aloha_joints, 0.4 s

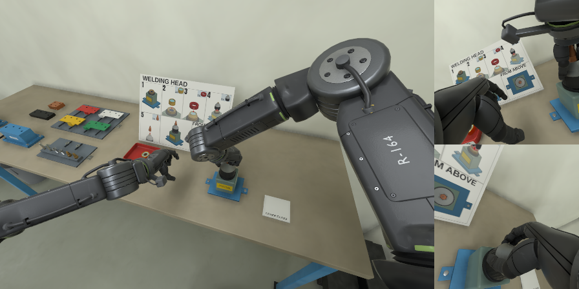R joints 110 8 -130 100 81 -80 147, 509 -78 123, 1 0 -100, 56 -83 0, 30, tips 30 22 102, 20 63 105, 5 67 106, -8 36 47, -18 35 43. L joints 58 54 -77 126 22 -51 80, 503 92 142, 20 -37 -91, -95 16 -27, 39, tips 13 -4 104, 13 -75 105, 6 -36 62, -8 -34 56, -18 -33 50. Torso joints 791. Base. Head -6 45. Camera 140 -5 603, 70 -8 -71, -11 -99 0
[1.010, 0.951, -1.349, 2.193, 0.388, -0.890, 1.401, 0.48, 0.013, -0.004, 0.104, 0.013, -0.075, 0.105, 0.006, -0.036, 0.062, -0.008, -0.034, 0.056, -0.018, -0.033, 0.050, 1.916, 0.140, -2.275, 1.753, 1.408, -1.403, 2.560, 0.37, 0.030, 0.022, 0.102, 0.020, 0.063, 0.105, 0.005, 0.067, 0.106, -0.008, 0.036, 0.047, -0.018, 0.035, 0.043, 0.791, 0.000, 0.000, 0.000, -0.105, 0.787]

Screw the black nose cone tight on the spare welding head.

[1.008, 0.954, -1.347, 2.206, 0.382, -0.898, 1.406, 0.48, 0.013, -0.004, 0.104, 0.013, -0.075, 0.105, 0.006, -0.036, 0.062, -0.008, -0.034, 0.055, -0.018, -0.033, 0.049, 1.914, 0.120, -2.271, 1.728, 1.487, -1.442, 2.631, 0.18, 0.017, 0.047, 0.094, 0.017, 0.046, 0.100, 0.005, 0.044, 0.098, -0.008, 0.035, 0.048, -0.018, 0.035, 0.043, 0.791, 0.000, 0.000, 0.000, -0.105, 0.787]
